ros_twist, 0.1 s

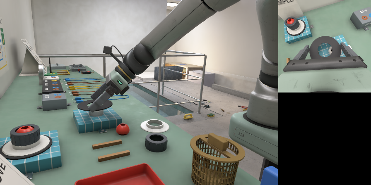R 584 -230 90, 70 -19 -69, -26 -97 0, 108. Camera 711 369 283, -41 -87 -26, -91 42 3

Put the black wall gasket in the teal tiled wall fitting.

twist: {linear: {x: -0.029, y: -0.094, z: -0.005}, angular: {x: -0.04, y: -0.06, z: -0.07}}
gripper: {position: 0.103}
